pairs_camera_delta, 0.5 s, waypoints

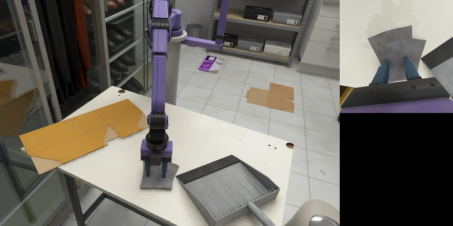R -46 196 866, -5 81 58, 100 7 0, 42. Camera 677, 5 -81 -58

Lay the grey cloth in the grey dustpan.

position x=-84 y=+5 z=-10 rotation rx=-0.3 ry=+0.0 rz=-0.1
